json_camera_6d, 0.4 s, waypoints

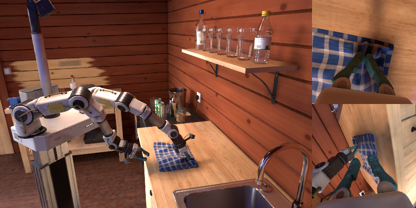R -57 291 1269, 88 43 18, -47 84 26, 16. L 190 314 1354, 49 81 31, 8 32 -95, 2. Camera 1678, -3 -95 -32
{"right": {"position": [-0.057, 0.291, 1.269], "rotation": [0.038, 0.317, -0.948, -0.468, 0.844, 0.263], "gripper": 0.016}, "left": {"position": [0.190, 0.314, 1.354], "rotation": [0.868, -0.488, -0.090, 0.080, 0.317, -0.945], "gripper": 0.002}}

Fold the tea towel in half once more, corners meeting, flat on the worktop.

{"right": {"position": [-0.057, 0.291, 1.269], "rotation": [0.037, 0.318, -0.947, -0.467, 0.844, 0.264], "gripper": 0.016}, "left": {"position": [0.191, 0.327, 1.359], "rotation": [0.867, -0.489, -0.091, 0.079, 0.316, -0.945], "gripper": 0.000}}
